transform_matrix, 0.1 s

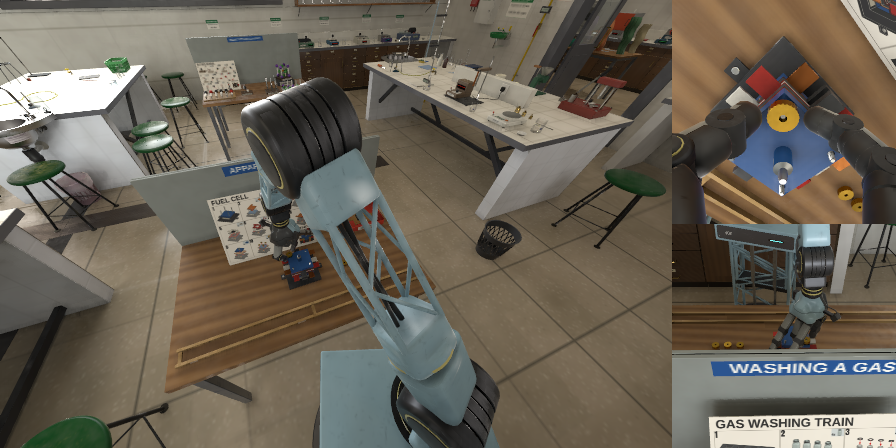R 576 376 894, 0 0 -100, 88 -48 0, 33, tips 0 -30 176, 30 121 161, 0 26 178, -30 124 157. Camera 20 201 1643, 69 -2 -73, -3 -100 0
matrix: 0.475 0.880 0.003 0.576 0.880 -0.475 0.001 0.376 0.002 0.003 -1.000 0.894; gripper: 0.033; thumb: 0.000 -0.030 0.176; index: 0.030 0.121 0.161; middle: 0.000 0.026 0.178; ring: -0.030 0.124 0.157

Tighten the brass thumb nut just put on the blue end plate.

matrix: 0.050 0.999 0.003 0.576 0.999 -0.050 0.002 0.376 0.002 0.003 -1.000 0.893; gripper: 0.031; thumb: 0.000 -0.029 0.176; index: 0.030 0.126 0.156
